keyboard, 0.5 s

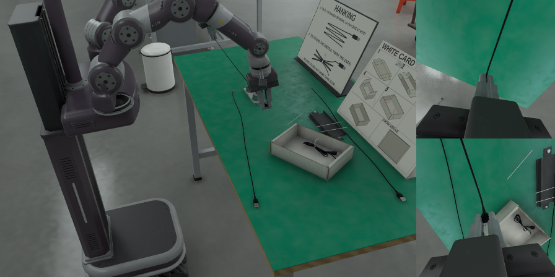R 148 710 1221, 14 99 3, 98 -14 14, 14. L -24 707 1894, 20 96 17, -91 25 -33, 2. Base. Camera 838, -4 56 82, 100 7 0

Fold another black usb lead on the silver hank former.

R> d10 f1 w3 l1 x14 L> d10 f1 w3 i1 l1 x2
